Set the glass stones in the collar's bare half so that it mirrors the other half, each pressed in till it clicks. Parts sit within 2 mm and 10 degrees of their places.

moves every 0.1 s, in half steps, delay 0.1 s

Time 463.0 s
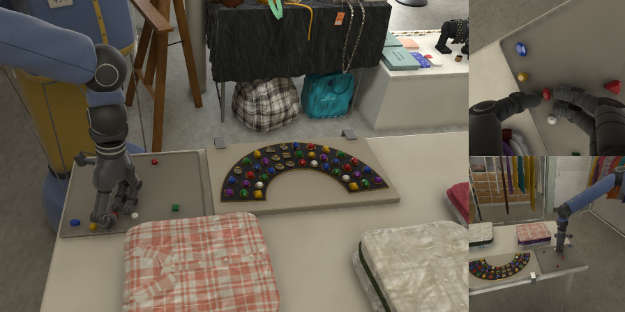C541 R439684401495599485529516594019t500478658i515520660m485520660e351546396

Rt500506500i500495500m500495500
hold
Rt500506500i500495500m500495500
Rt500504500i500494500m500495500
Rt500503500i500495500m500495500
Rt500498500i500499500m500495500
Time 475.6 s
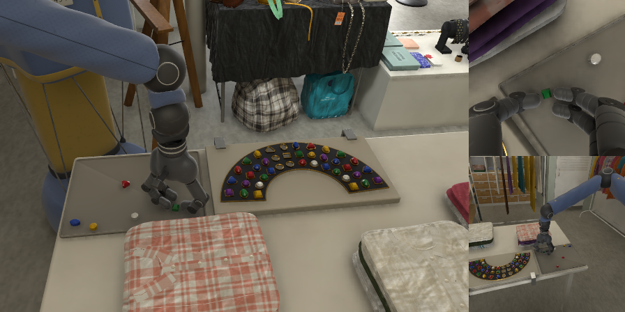C541 R473683411500600500409500541019t500478659i515520660m485520660e375548401

Rm500495500
Rt500504500i500495500m500495500
Rt500503500i500495500m500495500
Rt500503500m500495500
Rt500499499i500501500m500495500
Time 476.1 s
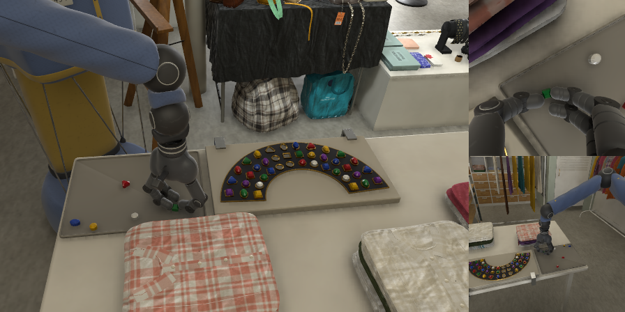C541 R473683411500600500409500541007t500484659i515515661m485513660e375548401

Ri500501499m500495500
Rt500502498i500498498m500500499
Rt500504498i500496498m500500498
Ri500496499
hold
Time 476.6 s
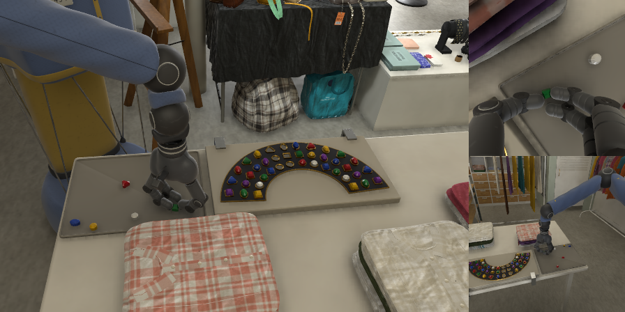C541 R473683411500600500409500541005t500485658i515515660m485509659e375548401

hold
R500492503
R501486504500498500500
R504474505500486500500
R508466507500472500500e502494503
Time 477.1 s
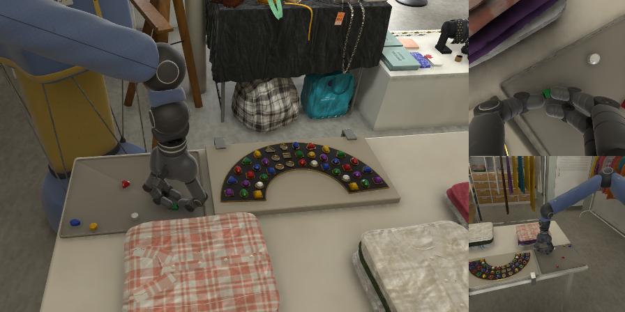C541 R473682411500600501408500539005t500485658i515515661m485509658e375546402

R518458514500464500500e510500503
R531456521500462500500e523494510
R547456532500460500500
R556462538498460501500
R561470541498460501500
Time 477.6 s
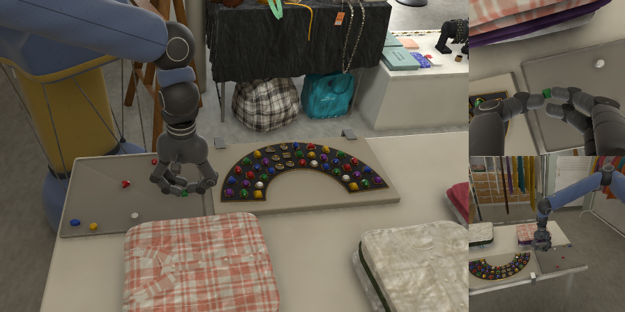C541 R481672416500600501400500507005t500485658i515515661m485509658e382542406

R564478542500462500500
R564486542502462499500
R564490542500460500500
R565494543499460498500
R567496545499460498500e567496542
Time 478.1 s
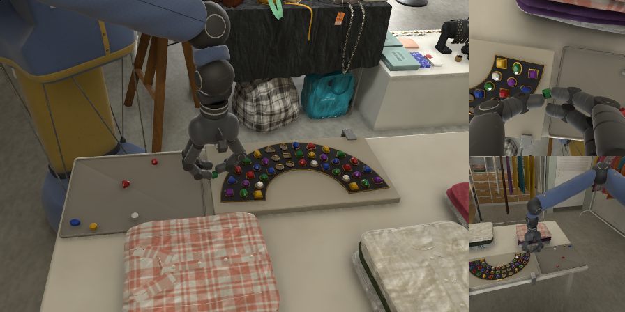C541 R498668426499600500404499471005t500485658i515515661m485509658e399539416

R565498543499462498500e567496545
R565498543500462500500e565498546
R564498542502460499500e562504546
R565498543502460499500
R565496543499460498500
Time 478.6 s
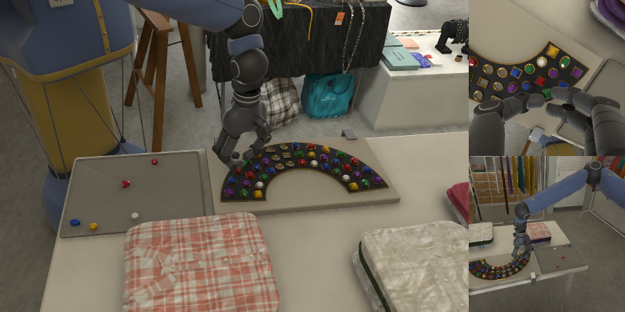C541 R515668437499600501421500439005t500485658i515515661m485509658e415537429

R565496543499460498500
R565498543499460498500
R565500543500462500500t500503499i500495497
R561506541500462500500
R555512536500460497500
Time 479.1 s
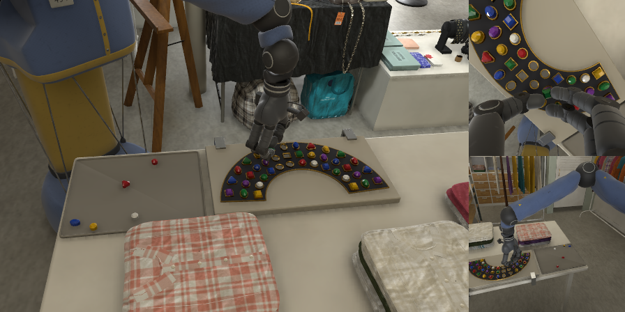C541 R532668448499600500447500415005t500485659i515515661m485509658e431538444

R542518529500460497500e539530528
R529518521499462498500e530534517
R516518511499470498500
R508512507499478498500
R501504504500488500500
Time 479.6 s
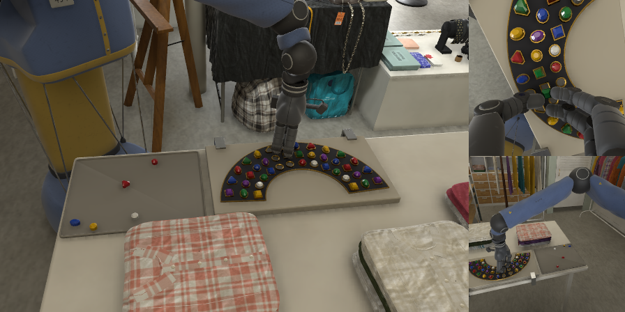C541 R540673453500600500477500403005t500485659i515515660m485509658e437543449

hold
R498498501
hold
hold
hold
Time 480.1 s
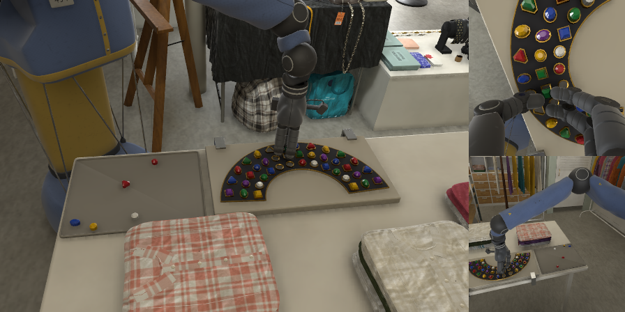C541 R541674454500600500480500402005t500485659i515515660m485509658e437543450

R500508503500498500500
R500516503
R498518504500498500500
R500512503
R500508503
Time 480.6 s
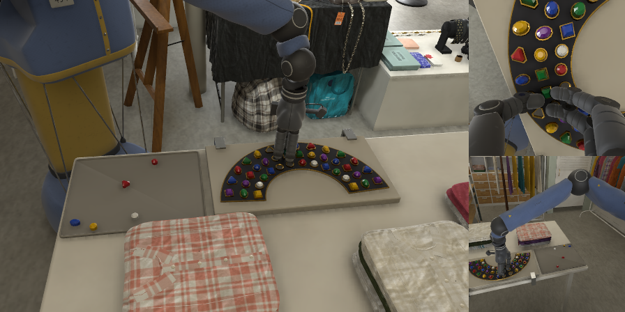C541 R540677454500600500482500402005t500485659i515515660m485509658e438545449

R500504503
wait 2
Rt500501499i500498499
R500494500t500501500i500499500
R500484500t500498500i500502500m500502500
R499476498t500497500i500503500m500503500
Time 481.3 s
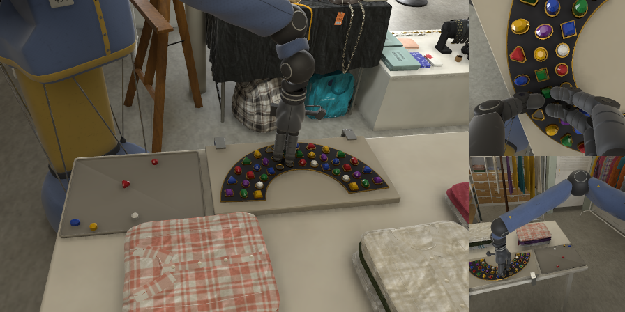C541 R540678454500600500482500402005t500484659i515515660m485509658e438545449

R498480501m500505500
Ri500501500m500505501
R500498503m500504501
Ri500499500
Rm500502501
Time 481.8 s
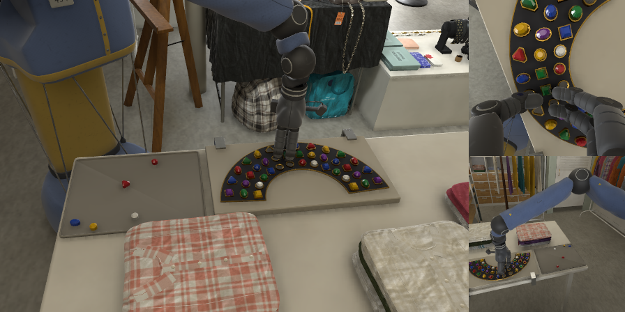C541 R540675453500600500482500402012t500482659i515517660m485515659e437543449

hold
R500498503t500506500i500495500m500496501
R500500503
R500502503i500495500
R500502503t500504500i500495500m500495500
R500502503t500504500i500495500m500495500
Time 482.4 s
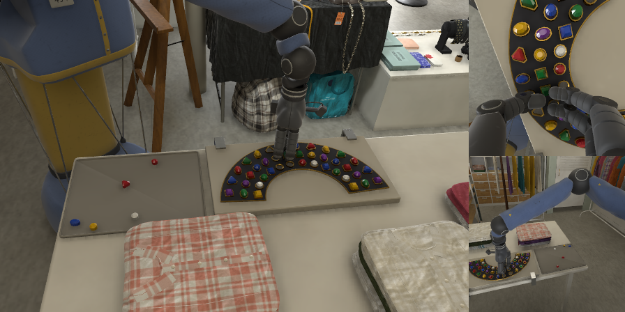C541 R540675453500600500482500402001t500488659i515511660m485511660e437544449

Rt500504500i500495500
R500504503t500501499i500499499m500499499
R500508503t500503497i500497498m500497498
R500514503t500506496i500494497m500494497
R500522503t500507496i500494497m500493496e508532491
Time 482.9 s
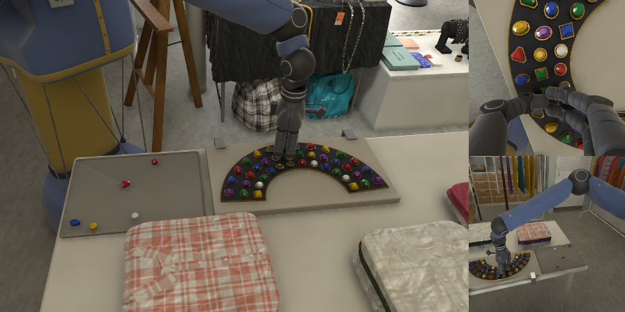C541 R540677454500600500482500402000t500493656i515506657m485506659e438545449

R500528503i500495499m500494497e509540488
R498536501t500505499e508544487
R498538501e511544492
hold
R498526501
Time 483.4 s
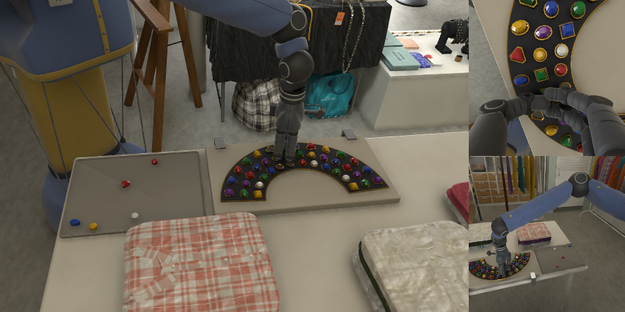C541 R540678454501600500482500402000t500494653i515505655m485504657e437549446

R498508501
R498490501
R500474503
R497462502
R491458502
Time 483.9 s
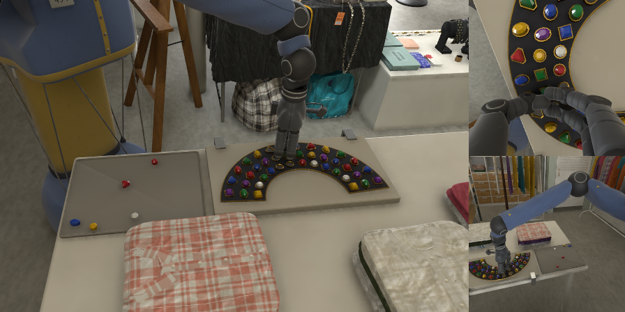C541 R541674453500600500482500402000t500494656i515505658m485505659e436546447

R490470500t500504498i500496499m500496498
R494486499
hold
R501500502t500503498m500496498
Rt500502499i500498499m500497499
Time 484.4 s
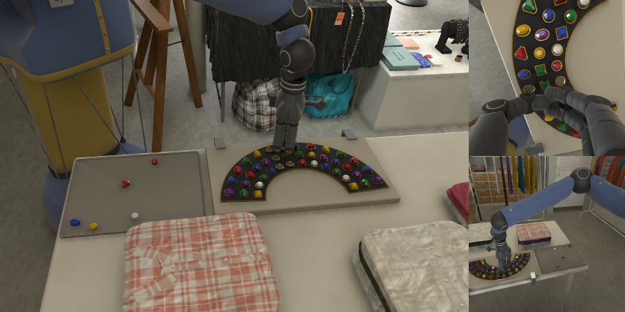C541 R539670453500600500482500402000t500494657i515505659m485505659e435543446

Rt500500501i500500501m500499500
Rt500499501i500501501m500501500
Rt500498501i500501501m500501500
Ri500501500
R493494498500504500500i500501500m500501500
R480486493500508500500t500494500i500507500m500506500
R461482482500516500500t500488501i500512500m500512500
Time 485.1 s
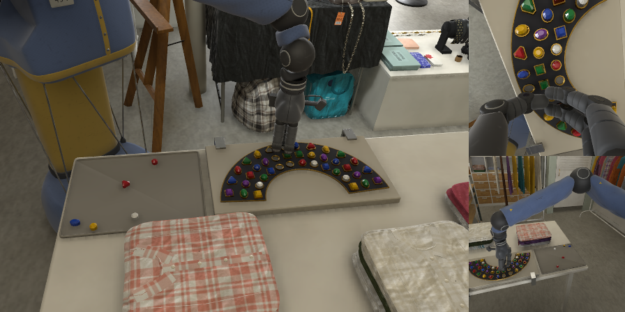C541 R538669452500600500479500402000t500491658i515507660m485507660e433542445

R444488472500524500500t500487500i500513500m500513500
R428494462500530500500
R415498457500530500500t500496500
R407498453500530500500
R405498451501530502500
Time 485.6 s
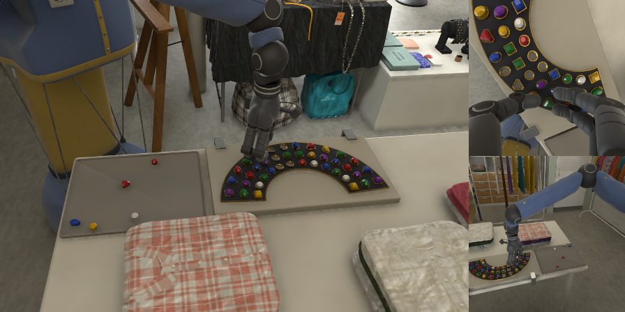C541 R518668441501600500456500410020t500478658i515520660m485520660e416540428

R407496453500530503500
R407498453500530503500
R407498453500530503500
R405498451501530502500e418500452
R407498453500530500500
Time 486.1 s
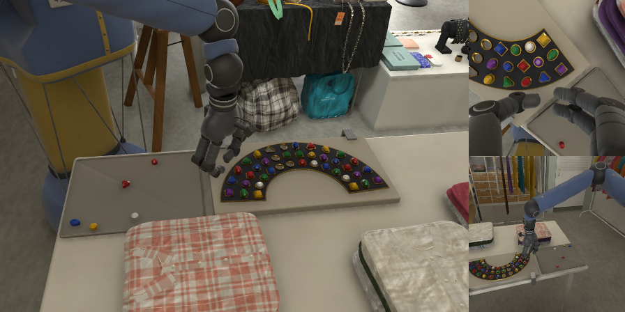C541 R494668428500600500433500426020t500478659i515520660m485520660e394539413

R405496451500530500500
R407496453500530503500
R407496450500530503500
R407500453498530501500
R407506453500530500500e411512469
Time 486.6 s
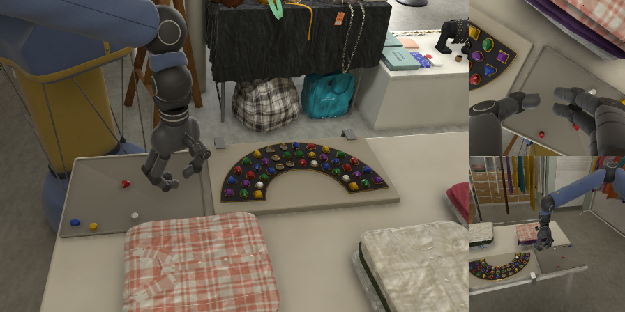C541 R469668415501600500415500447020t500478659i515520660m485520660e369540402

R412514456501530502500
R421524459501530502500
R436532468498530501500
R455536477498530501500
R473532488498526501500
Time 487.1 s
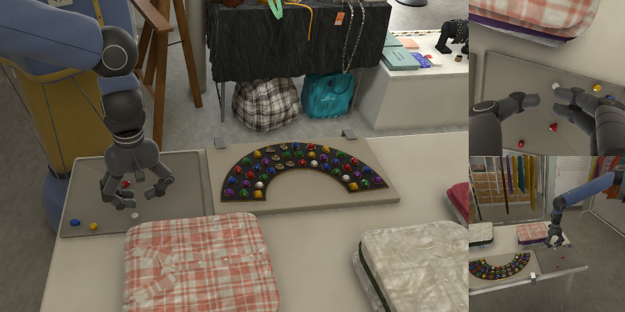C541 R451675404501600500404501472020t500478659i515520660m485520660e351546396

R486524495498520501500
R496514501500514500500
hold
hold
hold
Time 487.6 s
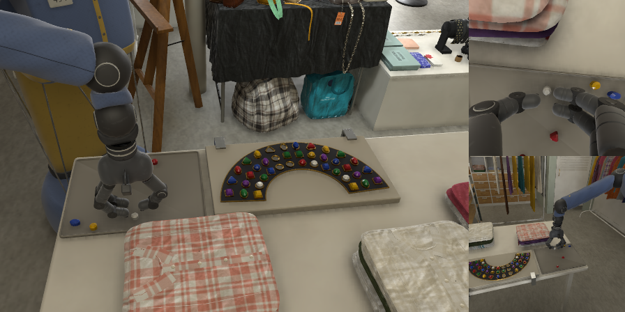C541 R449679403500600500402501483020t500478659i515520660m485520660e349549395

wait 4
R500510503
R498520504e512512499
R498520504498502501500
R500510503
R500504503500500500500
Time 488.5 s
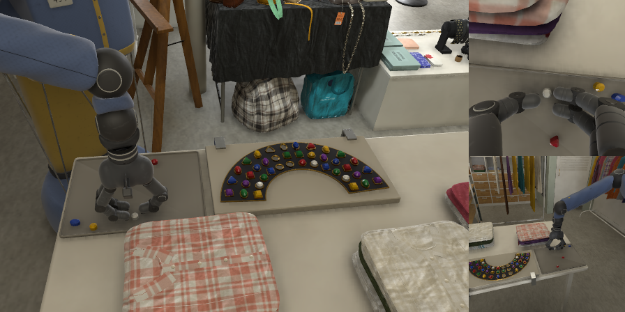C541 R449683403500600500401500483020t500478659i515520660m485520660e351550395

hold
hold
hold
Rt500506500i500495500m500495500
hold
Rm500495500
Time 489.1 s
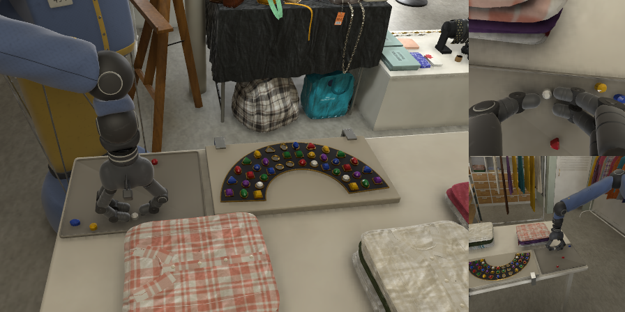C541 R449683403500600500401500483016t500481659i515518660m485519660e351551394

Rt500504500i500495500m500495500
Ri500495500m500495500
Rt500498500i500501500m500495500
Rm500495500
Ri500501499m500495500
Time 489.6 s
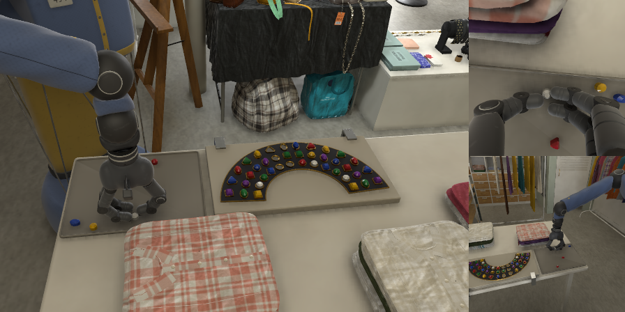C541 R449683403500600500401500483007t500483659i515515660m485511660e351551394

Rt500502499i500498499m500500499
Rt500505498i500496499m500500499
Rt500506500i500495500m500498500
Rt500501500i500500501m500500501
Rt500502499i500498499m500499500
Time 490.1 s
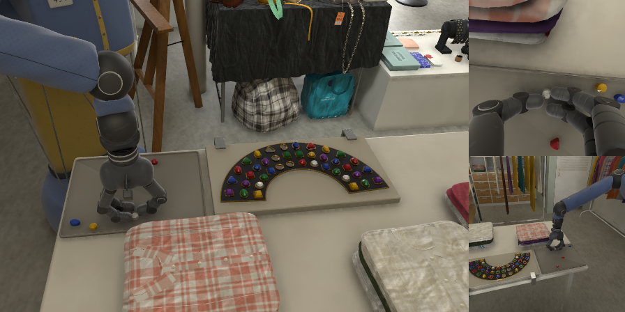C541 R449683403500600500401500483005t500484659i515515661m485508660e351551394

Rt500502498i500497498m500499499
R500494503t500504498i500496498m500498499
R500486503m500498499
R505474504500508500500
R513458508500522500500
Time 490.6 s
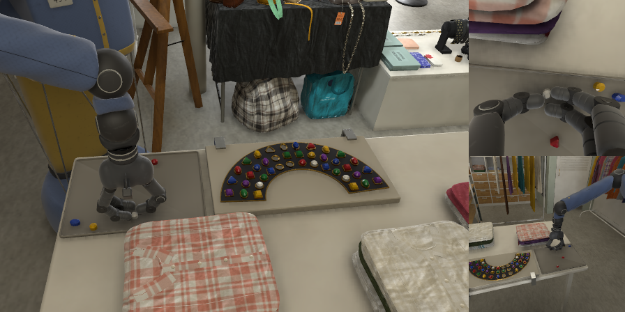C541 R449681404500600500401500485004t500485659i515515661m485507659e350550395

R531450514500532500500
R554446525500534500500
R574452534498534501500
R590460540498534501500e587490522
R599474545500536500500e595494526
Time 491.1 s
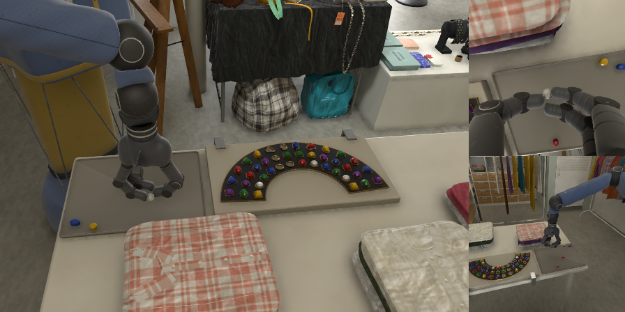C541 R464669410500600500401500515004t500485659i515516661m485506659e363546398

R603486547500536500500
R603494547500534500500
R603498547499534498500
R603498547499534498500
R605496549499534498500
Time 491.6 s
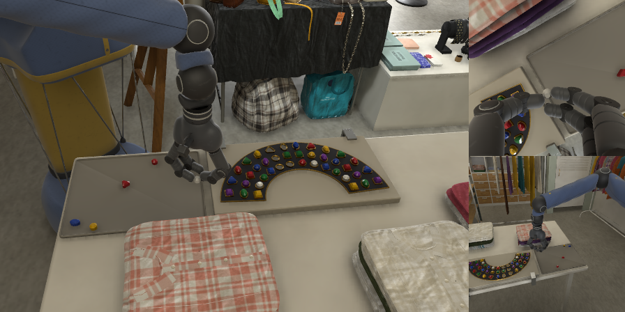C541 R491668422500600501411499545004t500485659i515516661m485506659e389549407

R605496549499534498500e599520545
R603498547499536498500e597514552
R603498547499536498500e600500565
R602498545499534498500e598504569
R599498545499534498500e592518566
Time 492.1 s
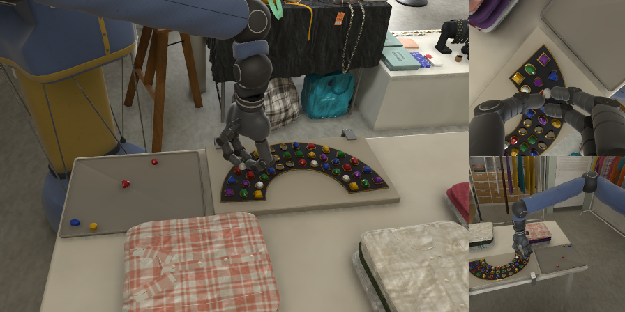C541 R518668434499600501430499571004t500485659i515516661m485506659e414550422

R593504543499534498500
R579510535499534498500
R562518528499534498500e559534545
R540522520499532498500e542520536
R521520511499524498500e527514522
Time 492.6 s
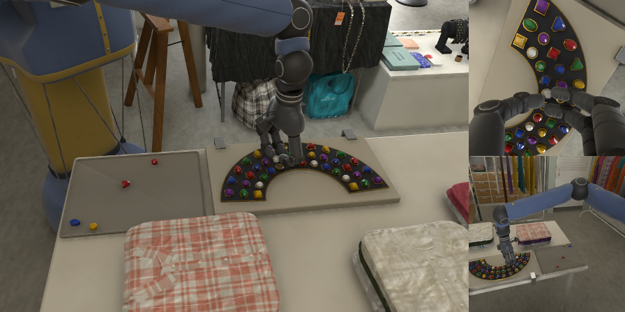C541 R537672442499600501455499589004t500485659i515516661m485506659e431557435

R508512507499516498500e514514509
Re504508502
R500500503
hold
hold
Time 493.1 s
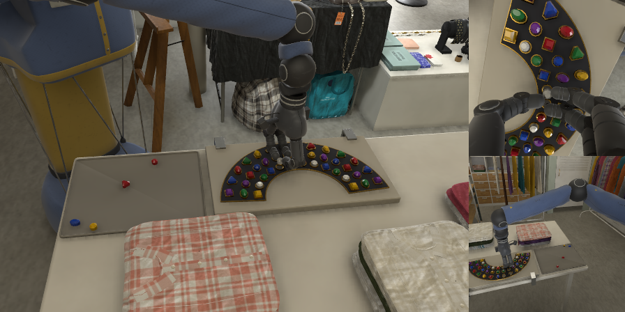C541 R538674443500600501461500592004t500485659i515516661m485506659e432557436

hold
Rt500503499i500495497
hold
R498498501
hold
hold
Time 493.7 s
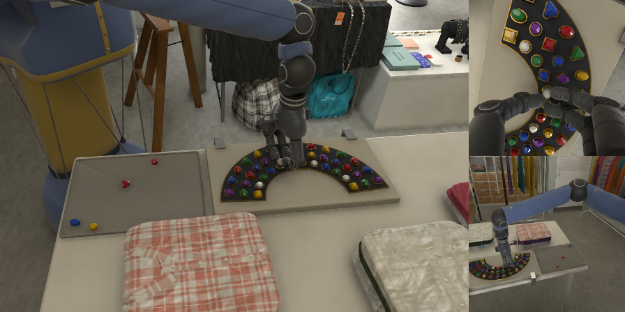C541 R538674442500600501461500592004t500484660i515515660m485506659e432557436

hold
R501506504
R502514503
R502516503
R501510502
R500506503
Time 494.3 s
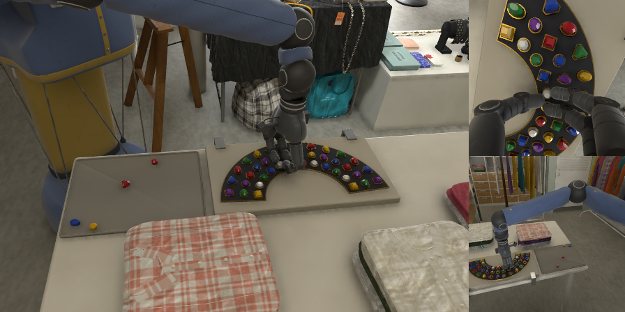C541 R539677443500600501461499592004t500484660i515515660m485506659e433559436

R498504501
hold
hold
hold
R500496503t500502499i500498499
R500492503t500499500i500499500
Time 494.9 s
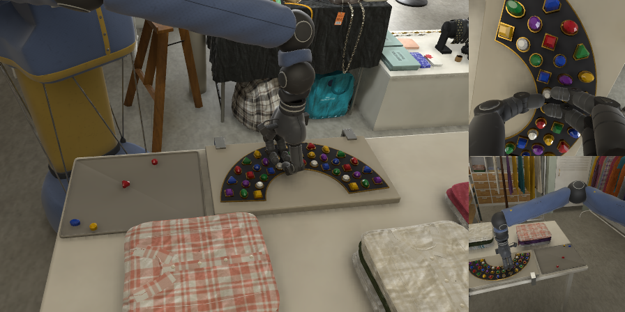C541 R538678442500600501461500592004t500485659i515515660m485506659e433560436

R499480506t500498500i500502500m500502500
R499472506t500497500i500503500m500503500
R499476506t500496500i500504500m500509501
Rt500498500i500501500m500509501
Rt500499499
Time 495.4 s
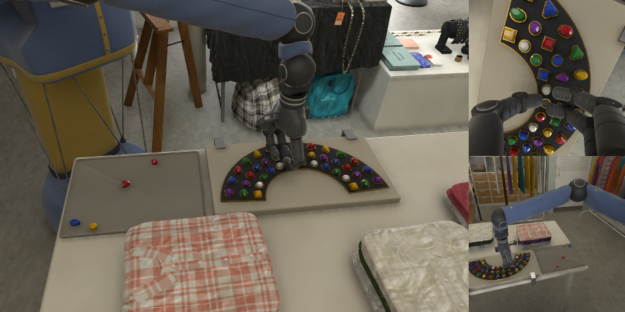C541 R538674443500600500461500592013t500481660i515518660m485513659e432557436

hold
Rt500507499i500496499m500496500
R500500503i500495500
R500502503i500495500
Rt500504500i500495500m500495500
